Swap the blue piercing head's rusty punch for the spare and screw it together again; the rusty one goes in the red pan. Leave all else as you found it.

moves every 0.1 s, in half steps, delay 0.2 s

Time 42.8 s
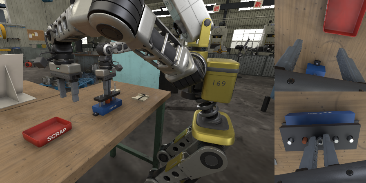C519 R462562419500600500486500401012e514502468 L437550370500600500415500552064e489486321

R498500500500382500500
R498500500498382500500
R498500500498382500500
R498500500500382502500
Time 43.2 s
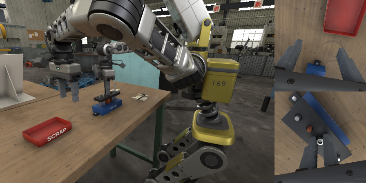C519 R462562420501600500568500427012e514504469 L437550370500600500415500552064e489486321

R498500500500382502500
R500500500500382500500
R500500500500382500500
R500500500500382500500
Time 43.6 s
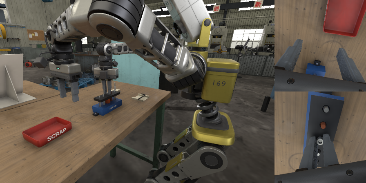C519 R462562420500600500600500506012e513507470 L437550370500600500415500552064e489486321

R500500500500382500500
R500500500500380500500
R500500500500380500500
R500500500500382500500
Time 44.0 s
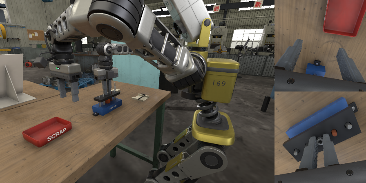C519 R461562419500600500558500581012e513509470 L437550370500600500415500552064e489486321

R500500500500382500500
R500500500500398500510
R500500500500480500508e502492500
R500500500500568500500
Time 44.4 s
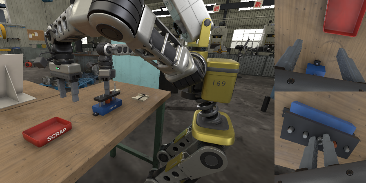C519 R461562419500600500474500597012e513510470 L437550370500600500415500552064e489486321

R500500500500610500500
R500502500500618500500
R500500500500618500500
R500500500500618500500
